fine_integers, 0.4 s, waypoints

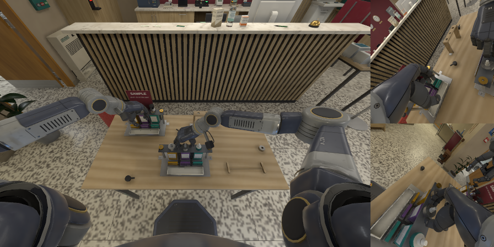R 406 1 150, 0 0 -100, -3 100 0, 36, tips 15 21 124, 24 73 125, 7 72 125, -10 40 66, -22 40 59. L 498 220 244, 0 0 -100, -82 57 0, 41, tips 15 -19 124, 24 -75 126, 6 -75 126, -10 -40 66, -21 -39 59. Base. Head 0 52. Camera 109 1 721, 61 0 -79, 0 -100 0
40571,75,15040,529,-31399,25,3648,1507,2101,12406,2406,7287,12547,654,7210,12508,-1000,4038,6568,-2177,3951,5946,49771,22040,24364,-14539,27840,-52,4071,1517,-1910,12435,2384,-7463,12553,580,-7498,12562,-988,-3987,6593,-2105,-3884,5930,0,0,0,13,9071

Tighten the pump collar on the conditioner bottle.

40543,107,15069,141,-31391,-74,1632,1508,2501,12406,2408,6553,12549,653,6599,12512,-1004,4037,6578,-2159,3954,5955,49778,22025,24374,-14539,27840,-40,4089,1574,-1832,12437,2385,-7448,12551,582,-7493,12566,-999,-4054,6533,-2073,-3885,5928,-7,6,0,8,9072
